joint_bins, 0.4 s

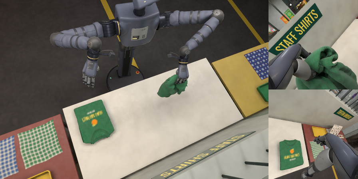R joints 124 78 -85 123 -100 107 -113, 419 -381 638, 0 0 -100, 86 -50 0, 96, tips 15 -12 123, 21 106 124, 4 106 125, -13 107 122, -28 104 102. L joints -44 126 44 130 50 -45 80, 518 180 504, 25 -6 -97, -93 25 -26, 13, tips 16 -24 125, 23 -53 126, 7 -51 127, -13 -49 123, -28 -49 110. Torso joints 931. Base. Camera 865 -365 1584, -31 19 -93, 27 96 11

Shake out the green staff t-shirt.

129 130 129 129 129 128 127 255 128 128 128 128 128 128 128 128 128 128 128 128 128 128 128 128 128 129 130 127 126 130 0 128 128 128 128 128 128 128 128 128 128 128 128 128 128 128 128 128 128 128
